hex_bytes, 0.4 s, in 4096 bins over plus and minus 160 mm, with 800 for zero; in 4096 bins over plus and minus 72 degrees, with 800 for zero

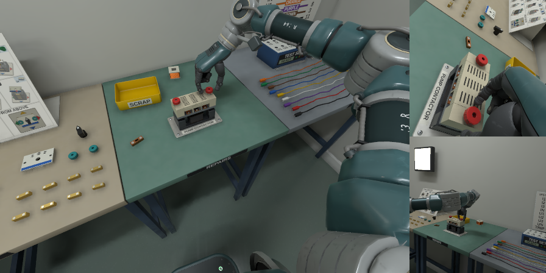R 12 357 483, 0 100 0, -96 0 -27, 25, tips 15 18 125, 15 72 126, 7 44 74, -10 41 66, -21 39 60. Base. Camera 482, 0 79 62, 100 0 0

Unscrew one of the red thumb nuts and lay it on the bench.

8068017FB800800800D1480B8447F77FB7C17F38008008008008008008008008008047FE801
